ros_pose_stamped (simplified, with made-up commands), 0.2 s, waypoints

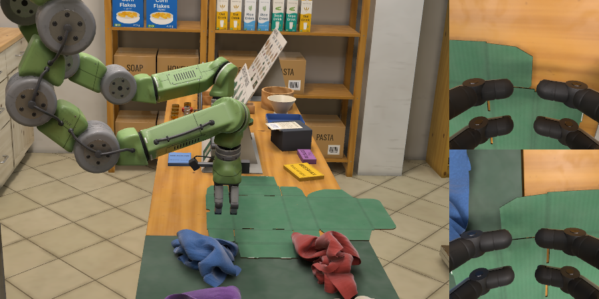R 450 -225 923, 7 15 -99, 43 89 17, 18, tips 18 -17 131, 18 17 130, -18 17 131, -18 -17 130. L 600 89 925, -7 -16 -98, 43 89 -17, 18, tips 18 17 131, 18 -17 131, -18 -17 131, -18 17 131. Base. Camera -272 -1541 1592, 45 83 -33, 88 -47 3
right_pose: {position: {x: 0.4505, y: -0.2252, z: 0.9232}, orientation: {x: 0.221, y: 0.972, z: 0.083, w: 0.018}}
right_gripper: {position: 0.0180}
right_thumb: {thumb_x: 0.0184, thumb_y: -0.0171, thumb_z: 0.1306}
right_index: {index_x: 0.0184, index_y: 0.0170, index_z: 0.1305}
right_middle: {middle_x: -0.0184, middle_y: 0.0170, middle_z: 0.1306}
right_ring: {ring_x: -0.0184, ring_y: -0.0169, ring_z: 0.1303}
left_pose: {position: {x: 0.5996, y: 0.0889, z: 0.9254}, orientation: {x: -0.221, y: -0.971, z: 0.085, w: 0.018}}
left_gripper: {position: 0.0180}
left_thumb: {thumb_x: 0.0184, thumb_y: 0.0173, thumb_z: 0.1307}
left_index: {index_x: 0.0184, index_y: -0.0167, index_z: 0.1307}
left_middle: {middle_x: -0.0184, middle_y: -0.0167, middle_z: 0.1307}
left_ring: {ring_x: -0.0184, ring_y: 0.0168, ring_z: 0.1307}
base: {forward: 0.0000, left: 0.0000, turn_left: 0.000}

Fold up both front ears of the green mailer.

right_pose: {position: {x: 0.4492, y: -0.2280, z: 0.9070}, orientation: {x: 0.221, y: 0.972, z: 0.083, w: 0.018}}
right_gripper: {position: 0.0182}
right_thumb: {thumb_x: 0.0184, thumb_y: -0.0174, thumb_z: 0.1296}
right_index: {index_x: 0.0184, index_y: 0.0176, index_z: 0.1306}
right_middle: {middle_x: -0.0184, middle_y: 0.0176, middle_z: 0.1307}
right_ring: {ring_x: -0.0184, ring_y: -0.0175, ring_z: 0.1304}
left_pose: {position: {x: 0.5990, y: 0.0873, z: 0.9090}, orientation: {x: -0.221, y: -0.971, z: 0.085, w: 0.018}}
left_gripper: {position: 0.0179}
left_thumb: {thumb_x: 0.0184, thumb_y: 0.0169, thumb_z: 0.1307}
left_index: {index_x: 0.0184, index_y: -0.0173, index_z: 0.1308}
left_middle: {middle_x: -0.0184, middle_y: -0.0173, middle_z: 0.1308}
left_ring: {ring_x: -0.0184, ring_y: 0.0174, ring_z: 0.1308}
base: {forward: 0.0000, left: 0.0001, turn_left: 0.000}
